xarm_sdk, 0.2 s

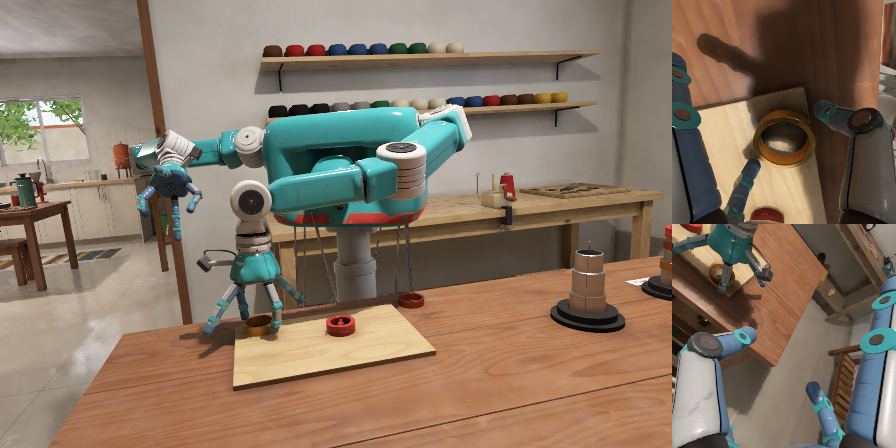R 460 -245 216, 70 41 -58, 51 -86 1, 69, tips 0 -42 123, 96 0 109, 0 41 123, -94 0 111. L 534 -15 27, 4 -2 -100, -44 -90 0, 75, tips 0 44 123, 96 0 108, 0 -44 123, -96 0 108. Base. Camera 1135 363 319, -92 -34 -18, -33 94 -7
right.set_servo_cartesian([460.2, -245.0, 215.6, 178.9, -54.2, 31.8])
right.set_gripper_position(468)
right.move_thumb(0.0, -41.6, 123.0)
right.move_index(95.9, 0.0, 108.9)
right.move_middle(0.0, 41.2, 123.1)
right.move_ring(-93.7, 0.0, 110.8)
left.set_servo_cartesian([534.2, -14.6, 26.9, 180.0, -2.5, -26.2])
left.set_gripper_position(504)
left.move_thumb(0.0, 44.2, 123.0)
left.move_index(96.2, 0.0, 108.3)
left.move_middle(0.0, -43.9, 123.4)
left.move_ring(-96.2, 0.0, 108.3)
base.move(0.0, 0.0, 0.0)

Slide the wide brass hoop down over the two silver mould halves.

right.set_servo_cartesian([460.0, -244.9, 215.7, 178.9, -54.2, 31.8])
right.move_thumb(0.0, -41.1, 122.9)
right.move_index(96.1, 0.0, 108.8)
right.move_middle(0.0, 41.3, 122.9)
right.move_ring(-96.7, 0.0, 107.8)
left.set_servo_cartesian([534.4, -13.9, 24.7, 180.0, -2.5, -26.1])
left.set_gripper_position(506)
left.move_thumb(0.0, 44.4, 123.0)
left.move_index(96.3, 0.0, 108.2)
left.move_middle(0.0, -44.2, 123.5)
left.move_ring(-96.3, 0.0, 108.2)
